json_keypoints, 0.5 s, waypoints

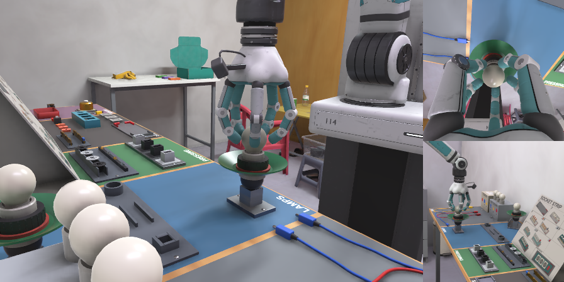R 455 -67 140, 0 0 -100, -80 -59 0, 51, tips 0 -33 146, 30 -14 146, 24 24 145, -16 29 146, -32 -6 146. Camera 927 259 289, -71 -64 -28, -67 74 2
{"arm": {"points": [455.3, -67.4, 259.7, 483.5, -45.7, 139.7, 426.4, -87.9, 139.7], "thumb": [0.0, -33.4, 146.2], "index": [30.4, -14.4, 146.4], "middle": [23.9, 24.4, 145.2], "ring": [-15.6, 29.2, 145.7], "little": [-31.8, -6.5, 145.9]}}

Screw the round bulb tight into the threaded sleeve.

{"arm": {"points": [444.5, -65.4, 318.3, 491.4, -36.6, 200.4, 410.9, -96.2, 196.5], "thumb": [0.0, -47.0, 146.3], "index": [45.1, -14.9, 146.5], "middle": [29.4, 39.3, 146.5], "ring": [-27.5, 38.6, 146.4], "little": [-44.9, -14.3, 146.6]}}
